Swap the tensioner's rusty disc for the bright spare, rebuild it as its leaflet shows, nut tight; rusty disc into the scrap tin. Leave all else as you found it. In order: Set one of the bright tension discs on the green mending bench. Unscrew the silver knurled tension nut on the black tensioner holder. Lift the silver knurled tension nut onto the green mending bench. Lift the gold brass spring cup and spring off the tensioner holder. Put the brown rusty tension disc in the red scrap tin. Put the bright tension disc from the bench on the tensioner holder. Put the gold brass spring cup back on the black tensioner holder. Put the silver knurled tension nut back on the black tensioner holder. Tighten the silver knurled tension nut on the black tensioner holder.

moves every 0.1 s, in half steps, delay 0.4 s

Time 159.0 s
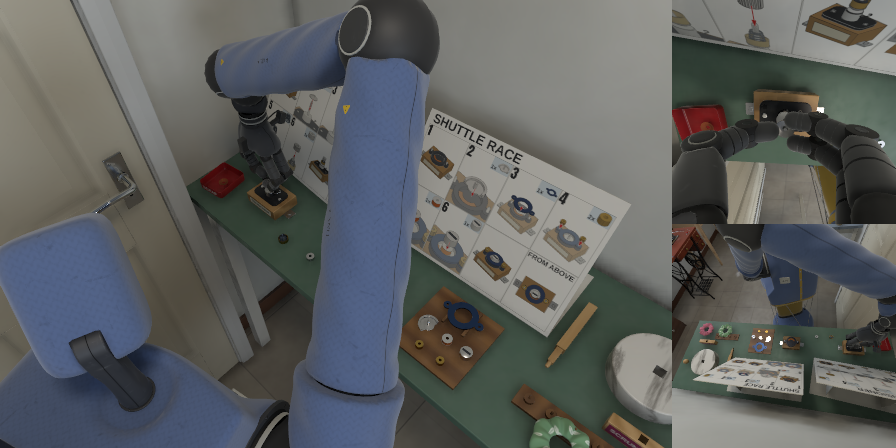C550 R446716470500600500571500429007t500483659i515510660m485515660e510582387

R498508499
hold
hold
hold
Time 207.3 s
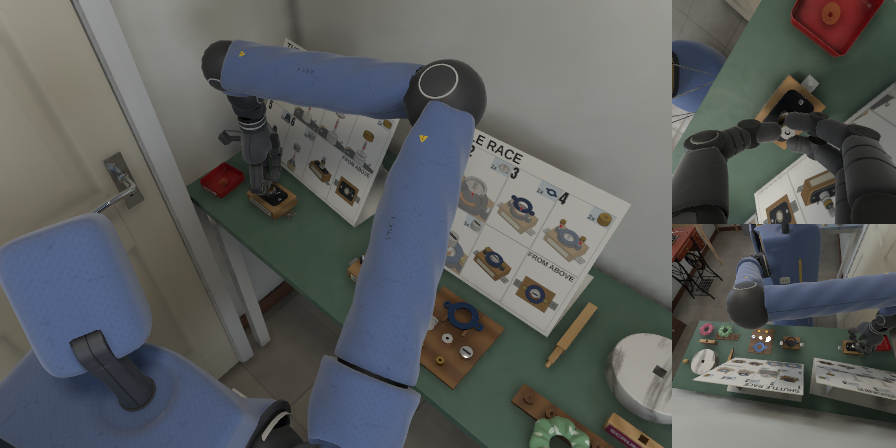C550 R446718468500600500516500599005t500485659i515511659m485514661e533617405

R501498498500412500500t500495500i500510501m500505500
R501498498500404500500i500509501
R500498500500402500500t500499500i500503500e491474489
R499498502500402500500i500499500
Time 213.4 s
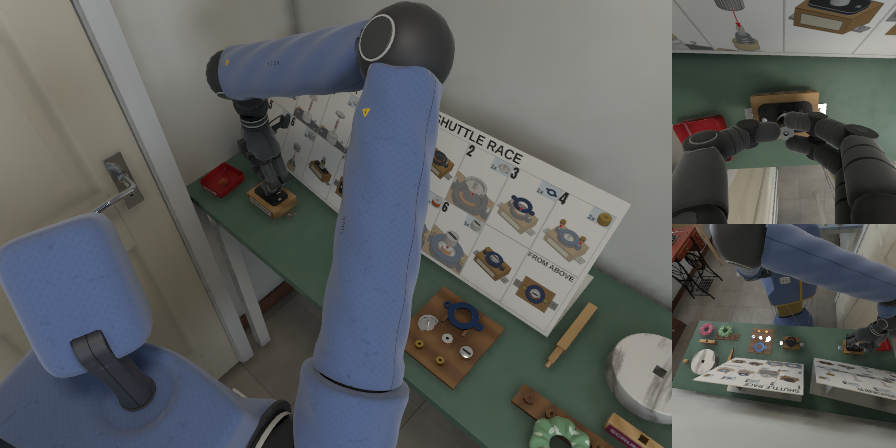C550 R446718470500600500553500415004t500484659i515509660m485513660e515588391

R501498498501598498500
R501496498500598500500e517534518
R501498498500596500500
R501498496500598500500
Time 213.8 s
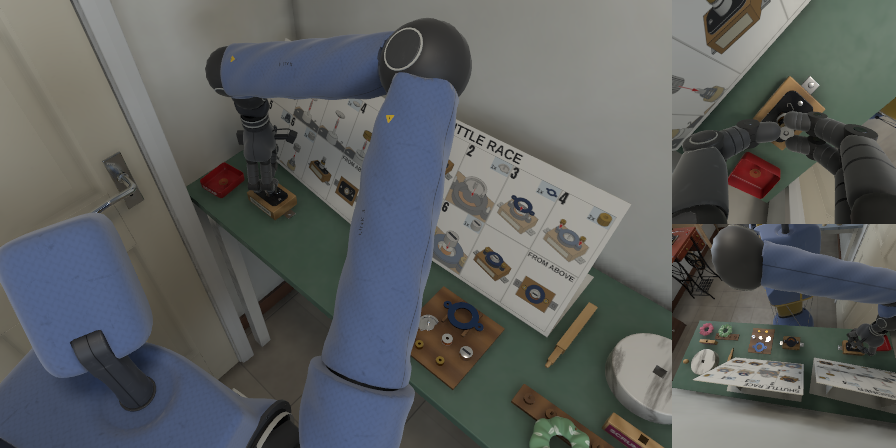C550 R447718470500600500478500402004t500484659i515509660m485513660e522596395

R499498496500598500500e515534518
R499498496500598500500
R499498497500598500500
R499498497500598500500e510530514
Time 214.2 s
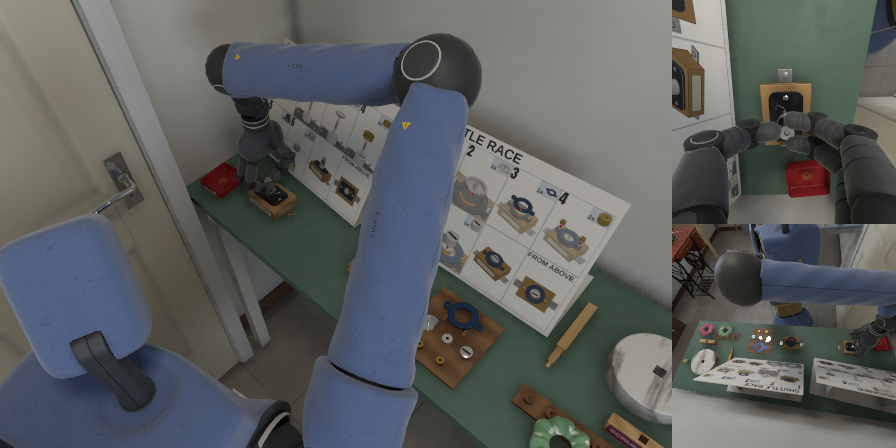C550 R447718470500600500417500444004t500485659i515509660m485513661e528604399

R499496497500596500500
R499498497500596500500
R499498497500594500500e506528513
R499498497500592500500e496498501
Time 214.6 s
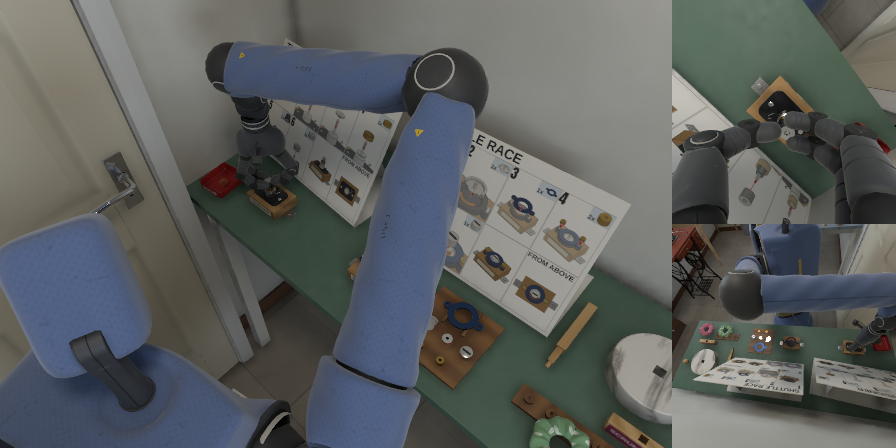C550 R447718469500600500401500515004t500485659i515509660m485513661e532611402

R499498497500590500500t500505497i500496498m500493496e495490496
R499496497500586500500
R498496499499590502500e507524511
R498498499499592502500
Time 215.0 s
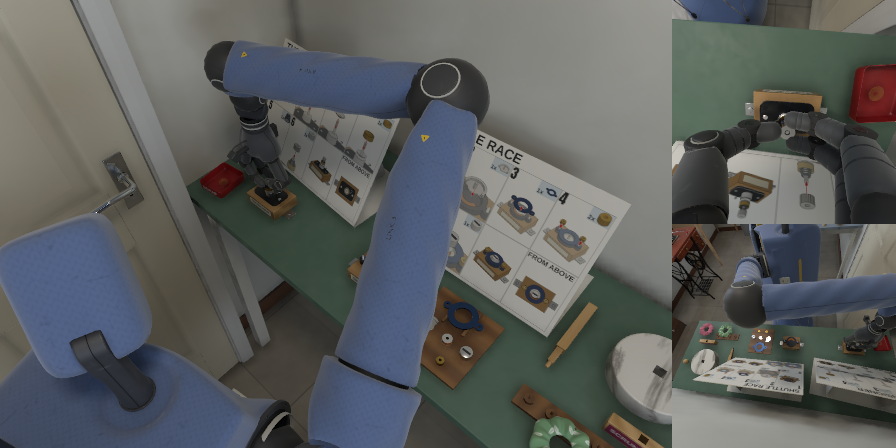C550 R447718469500600500436500577004t500485659i515510660m485513661e533617404

R501496498500560500500
R501496498500522500500
hold
hold
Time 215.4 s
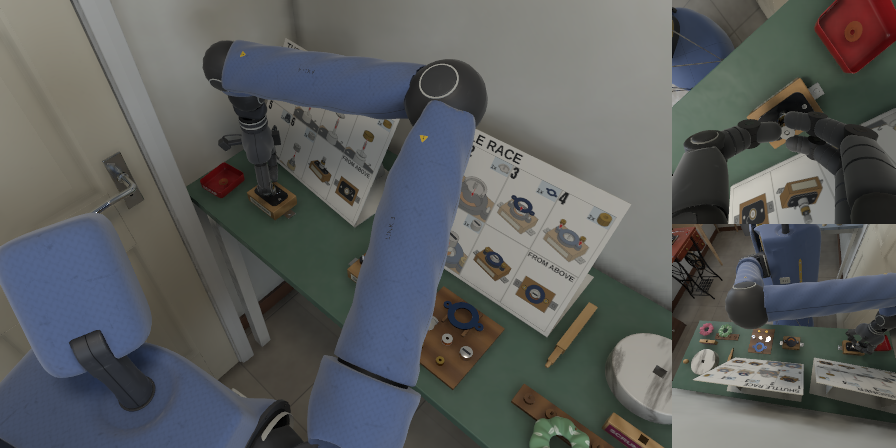C550 R446718469500600500500500600003t500485659i515509661m485513660e533617405

R499498497500500500500
hold
hold
hold
R498498499500500500500
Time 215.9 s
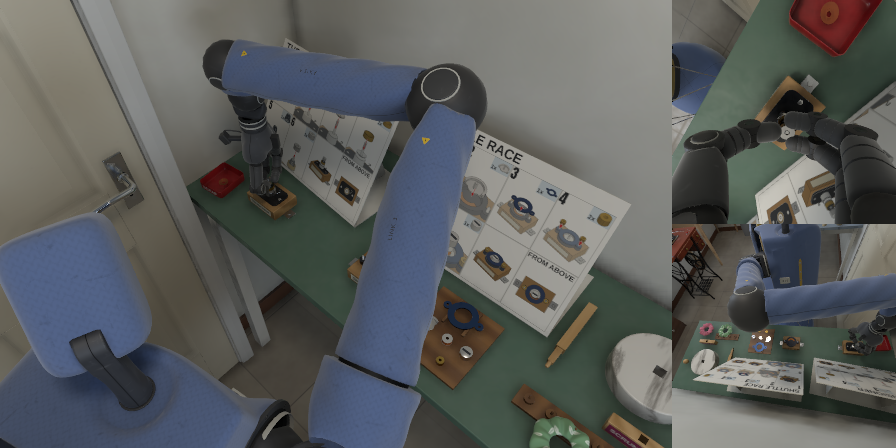C550 R446718469500600500518500598003t500485659i515509660m485513660e534620406

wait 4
R501498498500496500500t500502499i500498499m500497499e499492496
R501498496500494500500t500501500i500499500m500499500e499482491
R501496496500490500500t500499500i500502500m500502500e497478491
R503498499502486501500t500497500i500503500m500503500e496482492
R503498499502476501500t500496499i500504499m500504499e503500499
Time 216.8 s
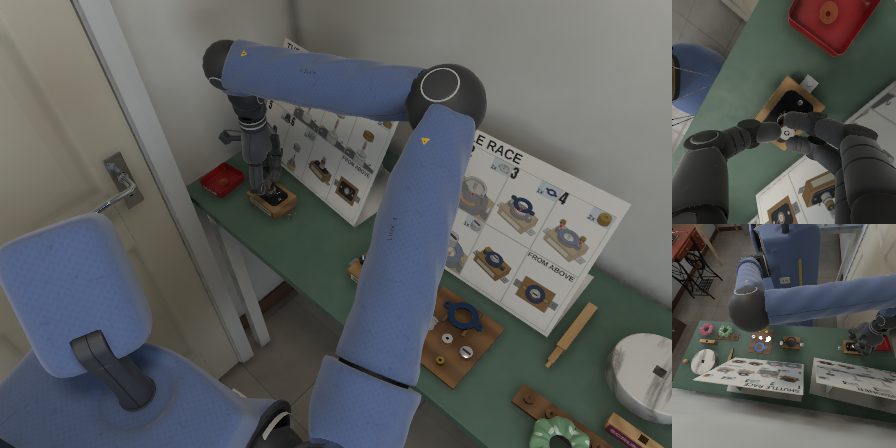C550 R446718469500600500519500598003t500485659i515509660m485513660e533620406

R503498499500464500500t500491501i500511500m500508500
R503498499500438500500t500494500i500512499m500508499
R501498498500414500500t500497500i500511499m500504500
R501498498500404500500i500503500
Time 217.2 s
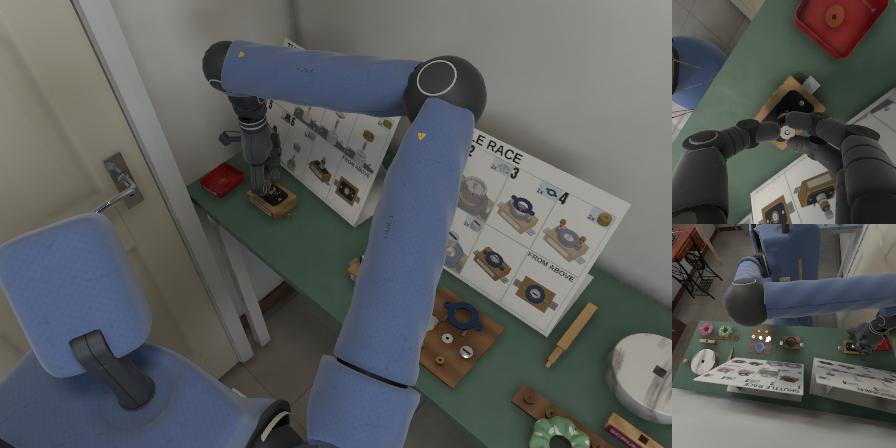C550 R446718469500600500511500599007t500484659i515511661m485515661e532615404

R498498499500402500500i500499500m500499500e487472489
R499498502501402498500
R499496502501402498500i500498500
R499498502500402500500e485472487
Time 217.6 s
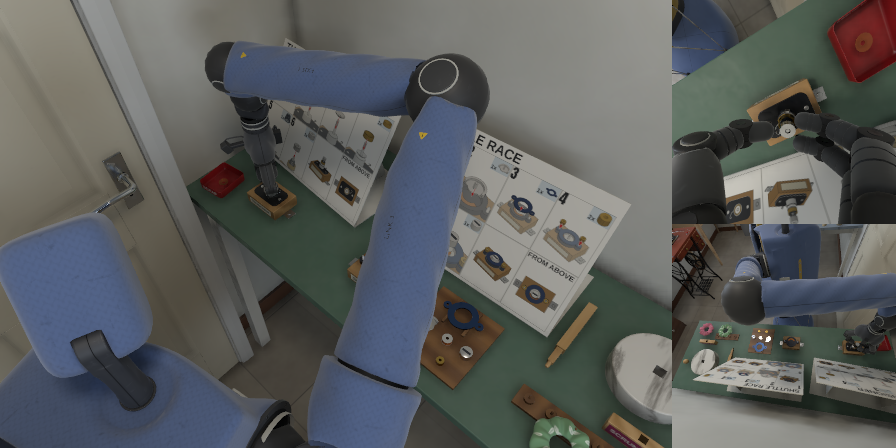C550 R447718468500600500467500594024t500477659i515523660m485523660e532613403

R499498502500402500500
R497498501500402500500
R497498503500402500500e477470486
R497498503500402500500
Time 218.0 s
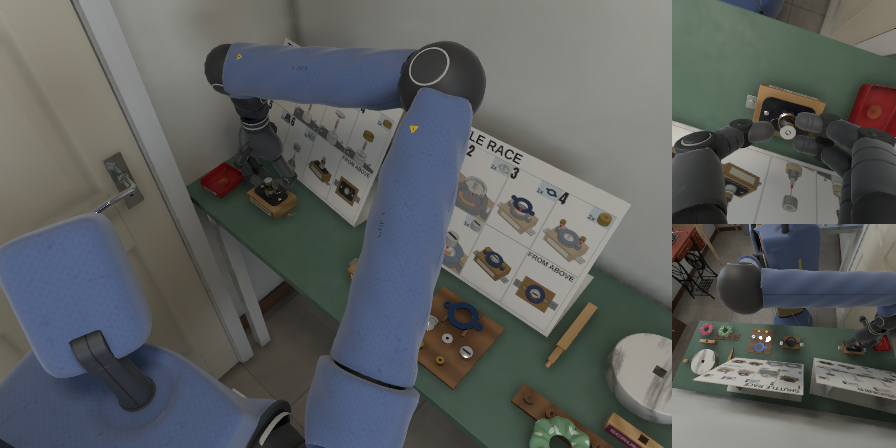C550 R447718469500600500411500546023t500477659i515522660m485522660e530607400

R496496501500402500500
R497496501500402500500e473468485
R497498501501400498500
R494498500501398498500
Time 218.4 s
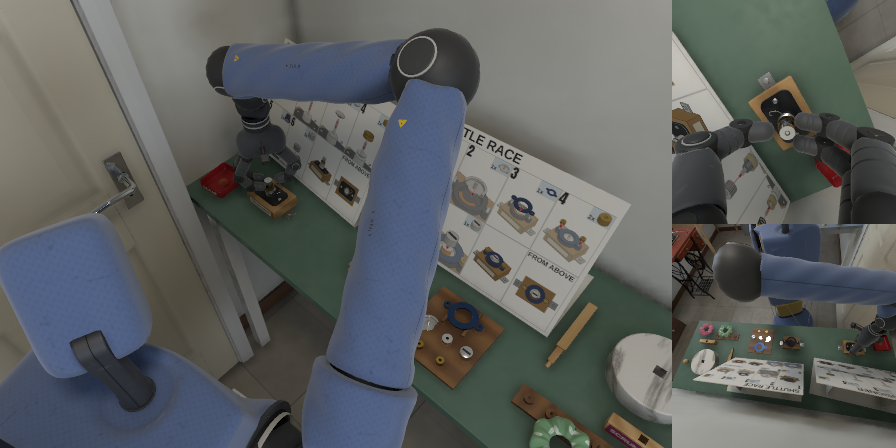C550 R447718469500600500404500474022t500477659i515522660m485522660e525600397

R494498500500398500500e469472484
R496496501500400500500
R496498499500400500500e466470481
R496498499500398500500
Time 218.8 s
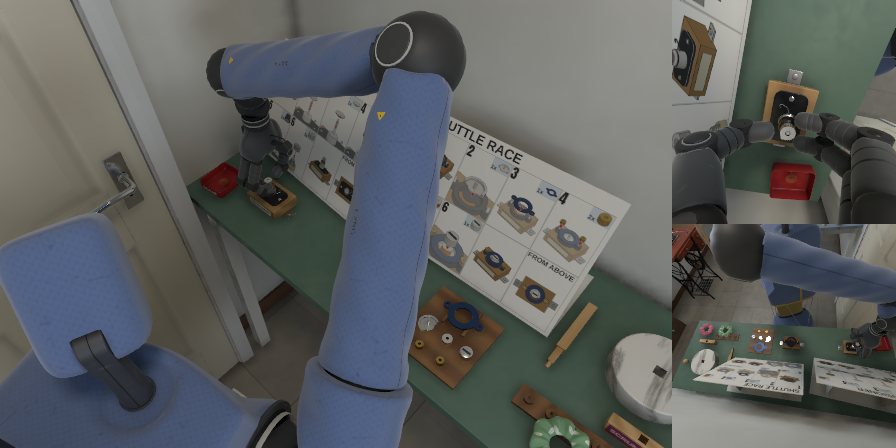C550 R447718470500600500440500420022t500477659i515522660m485522660e519592393

R495496496500396500500
R495498496500394500500e460470481
R494498498500394500500
R497498497500392500500
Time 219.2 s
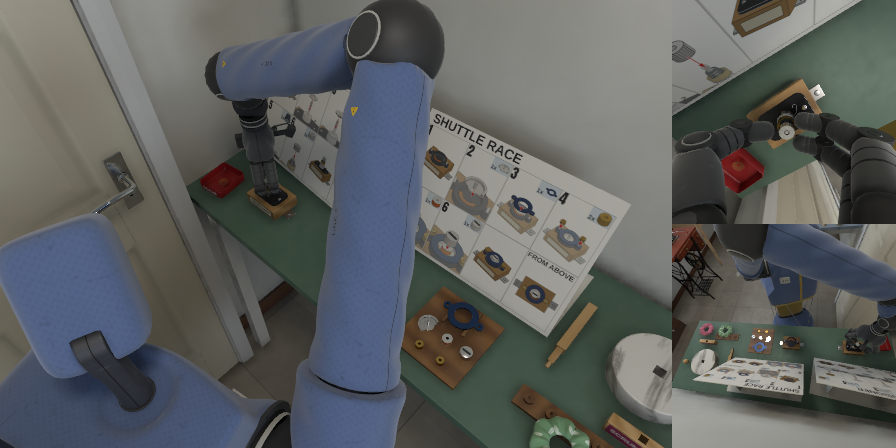C550 R446718470500600500523500403022t500477659i515522660m485522660e511585389

R497498495500392500500e455476477
R499498496500392500500
R497498495500392500500
R499496496499392502500e452482480
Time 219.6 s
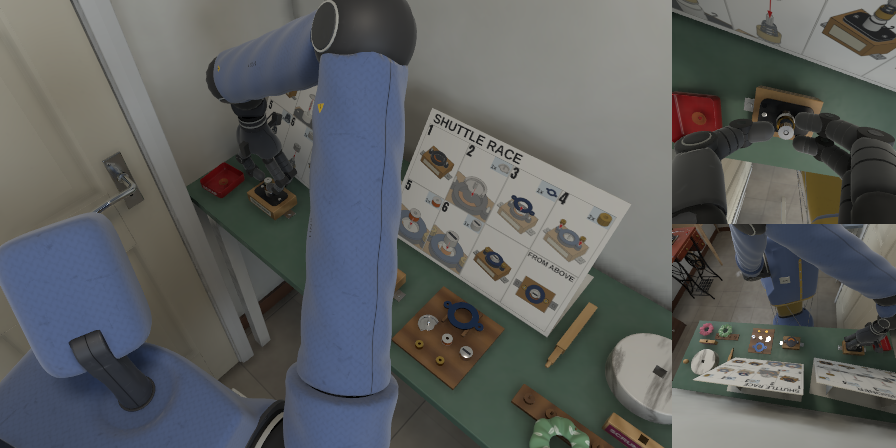C550 R446718470501600500586499449022t500477659i515522660m485522660e501578384

R499498496500398500500e457486484
R501496498500408500500e483496494
R501498498500414500500e501502504
R503498499500418500500e509504505
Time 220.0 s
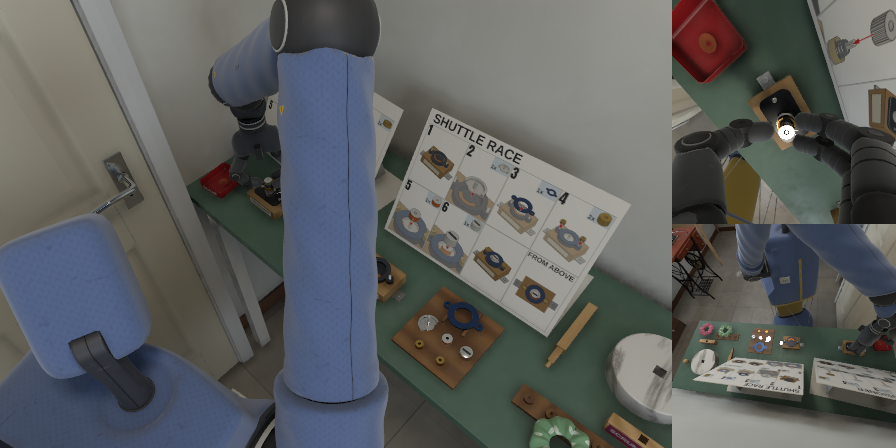C550 R446718469501600500596499529022t500477659i515522660m485522660e491572379

R501498496500420500500e503504503
R501498496500430500500e497502501
R499498497500462500500
hold
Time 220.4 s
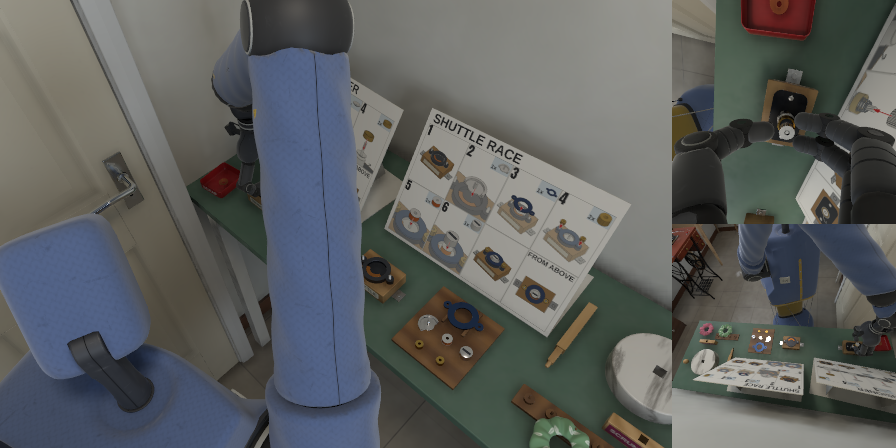C550 R446718469500600500552500585022t500477659i515522660m485522660e485570376

R498498499
hold
Rt500505500i500495500m500495500
R499498497501504498500
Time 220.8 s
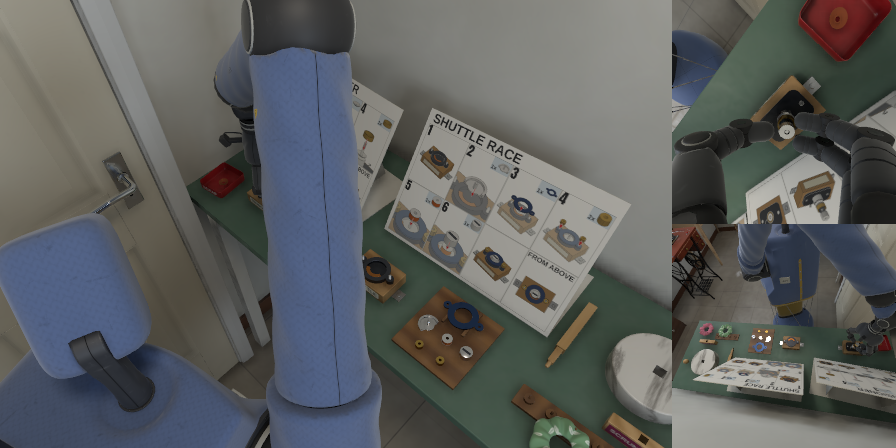C550 R446718468500600500507500600022t500477659i515522660m485522660e485569376

Ri500495500m500495500
R498498499500504500500t500503500i500495500m500495500
R498498499500506500500t500503500i500495500m500495500
R498498499500508500500t500503500i500495500m500495500
R499498497500512500500t500499500i500499500m500499500
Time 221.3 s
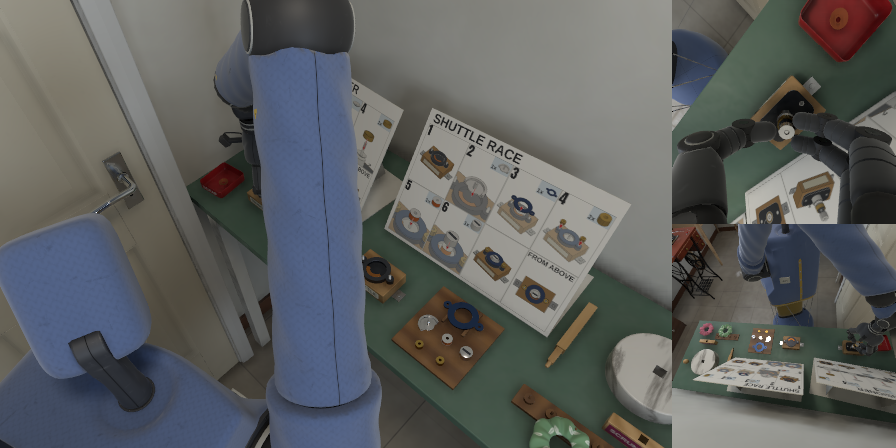C550 R446718469500600500508500600015t500480659i515518660m485519660e485569376

R499498497500524500500t500502497i500498498m500498498
R498498499500544500500t500505496i500496497m500496497
R496498499500576500500t500504498i500497498m500497498
R496498501500600500500
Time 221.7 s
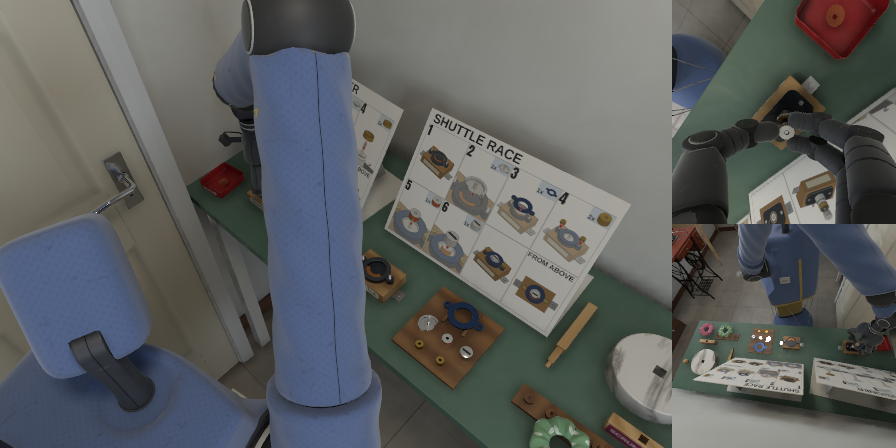C550 R446718469500600500513500599008t500483659i515513660m485514660e485570376

R497496501500608500500t500503498i500497498m500496498
R497496501502608501500t500504498i500496498
R497496501502606501500t500505497m500495498
R497496501500608500500i500496498
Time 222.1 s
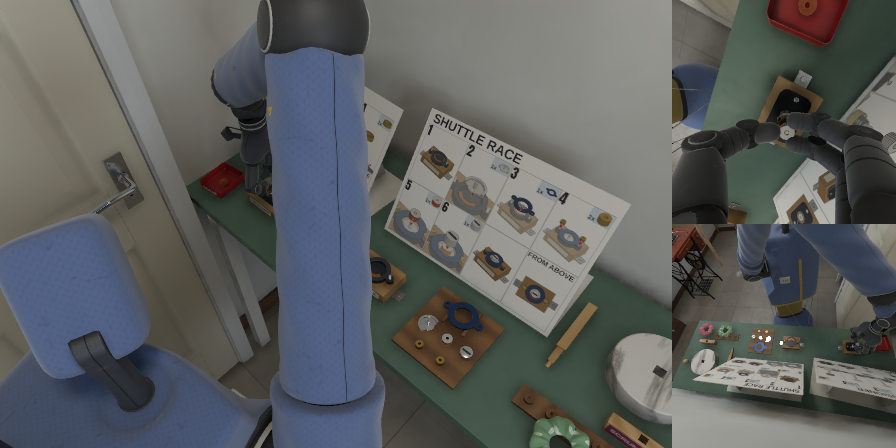C550 R446718469500600500546500589006t500484657i515512659m485513659e490572378

R497498501500604500500t500507497i500494498m500494498
R499498502500604500500e532532525
R500496500500602500500t500507497
R500496500501602498500m500493497
